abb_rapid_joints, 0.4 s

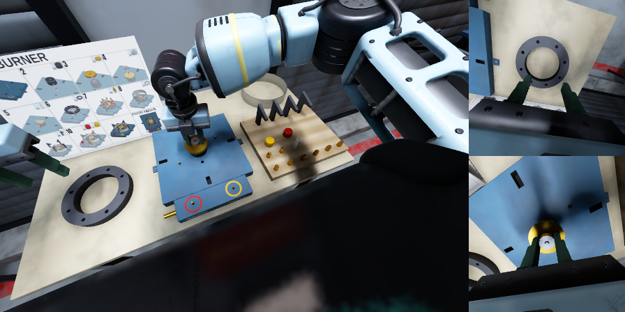R joints 130 13 -108 90 -79 75 88, 510 -25 58, 0 0 -100, -25 -97 0, 28. L joints 128 60 -91 111 96 -95 51, 475 304 134, 0 1 -100, 0 100 1, 60. Torso joints 381. Base. Head -22 58. Camera 187 -26 444, 49 -20 -85, -37 -93 0
T_ROB_R: MoveAbsJ [130.2,13.3,-108.5,89.6,-78.5,74.6,87.7], vmax, fine, tool0;
T_ROB_R: g_MoveTo 28.1;
T_ROB_L: MoveAbsJ [127.5,59.5,-91.1,110.8,96.2,-94.7,51.4], vmax, fine, tool0;
T_ROB_L: g_MoveTo 60.1;
Set_torso [381.2];
Set_base [0.0,0.0,0.0];
Set_head [-22.0,57.9];

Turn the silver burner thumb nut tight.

T_ROB_R: MoveAbsJ [130.3,13.2,-108.7,89.7,-78.4,74.4,92.6], vmax, fine, tool0;
T_ROB_R: g_MoveTo 0.5;
Set_base [0.2,0.0,0.0];
Set_head [-21.9,57.9];
